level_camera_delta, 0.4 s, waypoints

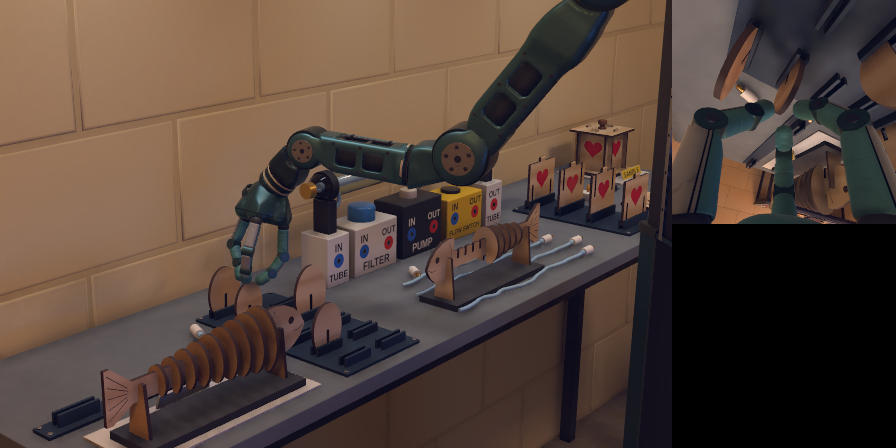R -147 616 1754, -22 94 -26, 75 -1 -66, 22, tips 0 -20 152, 16 10 152, -16 9 152. Base. Camera 711, 0 29 96, 100 0 0

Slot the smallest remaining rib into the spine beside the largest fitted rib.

R501516500500500500487t500508500i494497500m506497500 B500500500
